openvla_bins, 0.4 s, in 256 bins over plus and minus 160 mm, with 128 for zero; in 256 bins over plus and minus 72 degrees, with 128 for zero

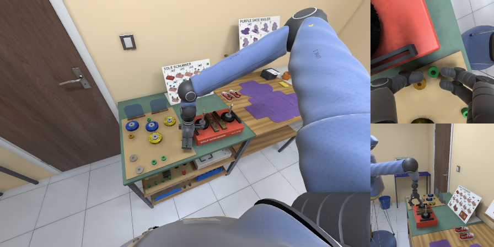R 15 113 792, 0 68 73, -10 73 -67, 33, tips 0 -29 158, 15 26 160, -15 27 160. Head -12 47. Camera 1452, 0 -68 -73

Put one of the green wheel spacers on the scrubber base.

128 131 131 128 128 128 56 128 128 128 128 128 128 128 128 128 128 128
